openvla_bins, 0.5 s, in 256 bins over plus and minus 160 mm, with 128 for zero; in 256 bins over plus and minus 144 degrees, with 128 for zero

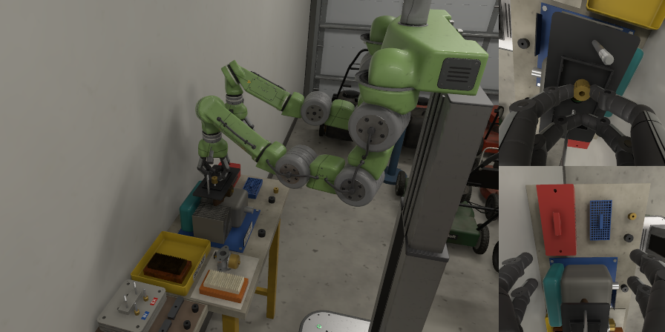R -55 -102 1457, -1 86 51, 97 14 -22, 115, tips 18 -66 147, 18 65 147, -18 66 147, -18 -66 147. L -115 27 1287, 0 77 64, -100 -4 4, 12, tips 19 14 146, 18 -15 146, -18 -5 143, -18 6 143. Base. Camera 1771, 0 -86 -51

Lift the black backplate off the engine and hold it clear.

128 128 128 128 128 128 234 128 128 128 128 128 128 128 128 128 128 128 128 128 124 126 128 128 128 0 128 128 128 128 128 128 128 128 128 128 128 128 128 128 128
